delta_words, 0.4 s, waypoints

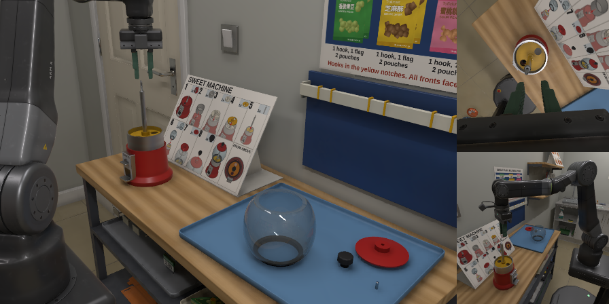R -238 235 1175, -2 100 4, 99 1 17, 26. Base. Camera 560, 0 37 93, 100 0 0

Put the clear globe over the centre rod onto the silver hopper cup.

R right 87 down 17 near 124 tipaway 15 cw 23 tipleft 4 open 9 B500500500
